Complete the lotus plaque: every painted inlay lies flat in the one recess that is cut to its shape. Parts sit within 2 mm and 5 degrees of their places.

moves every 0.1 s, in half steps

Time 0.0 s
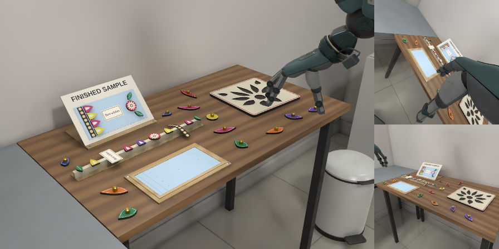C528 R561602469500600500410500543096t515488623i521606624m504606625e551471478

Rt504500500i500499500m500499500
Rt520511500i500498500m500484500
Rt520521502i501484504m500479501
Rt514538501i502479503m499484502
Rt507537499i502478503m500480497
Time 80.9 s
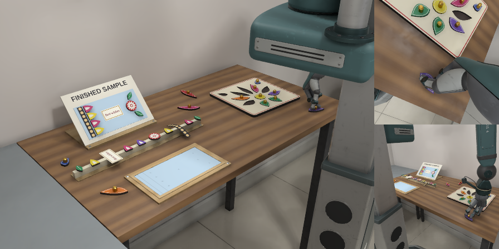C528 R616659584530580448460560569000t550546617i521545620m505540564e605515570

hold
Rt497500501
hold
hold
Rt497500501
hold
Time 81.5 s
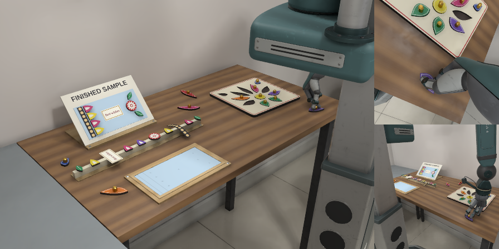C528 R616659584530580448460560569000t547546618i521545620m505540564e605515570

Rt497499501
Rt497500501
Rt497501500
Rt497503500
hold
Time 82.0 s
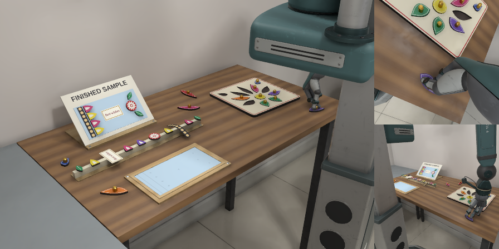C528 R616659584530580448460560569000t545545619i520545620m505540564e605515570

Rt498501500
hold
R499498498
R495484498500504500500
R490470499500512500500
R473462497500530500500
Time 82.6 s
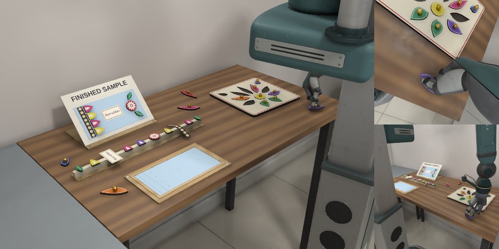C528 R615656583528580447463560571000t545546619i520545620m505540564e605512569

R454462496500548500500
R435476495500566500500
R424490495500580500500
R420500497498586501500
R421500498498588501500
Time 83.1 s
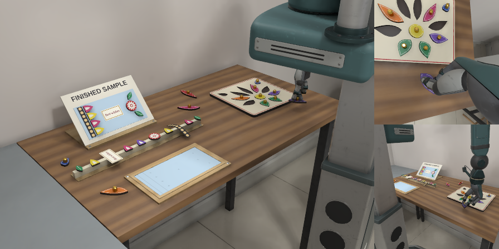C528 R597651582494580440509560580000t545546619i520545620m505540564e596505571

R423500502500588500500
R425498505500588500500
R429500505500586500500
R432500506500586500500
R435500507500586500500
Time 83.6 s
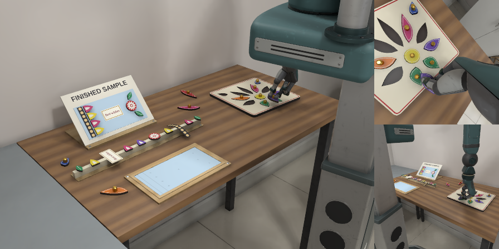C528 R576651584454580462562560551000t545546619i520545620m505540564e584504573

R437500506500586500500
R441500505500584500500
R444500506500584500500
R447500504500584500500
R451500502500582500500
